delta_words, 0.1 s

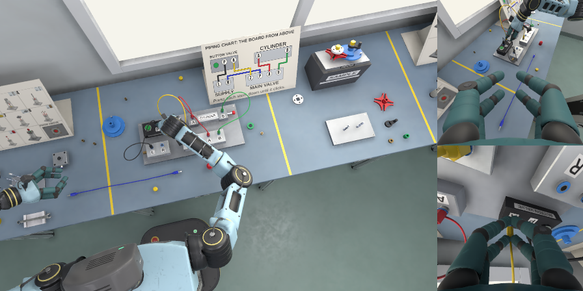R -218 1218 445, -25 89 38, -84 0 -54, 0, tips 19 -4 132, 19 7 133, -19 8 132, -19 -7 131. L -537 1011 173, 61 61 50, 64 0 -77, 18, tips 19 17 131, 19 -17 131, -19 -17 131, -19 17 131. Base. Camera 1302, 0 96 28, 100 0 0

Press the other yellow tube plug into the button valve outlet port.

R left 1 down 15 away 1 tipnear 1 tipright 1t500510495i500485493m500485493r500514495 L down 1 away 2 tipaway 0 close 1t500500500i500500500m500500500r500500500 B500500500
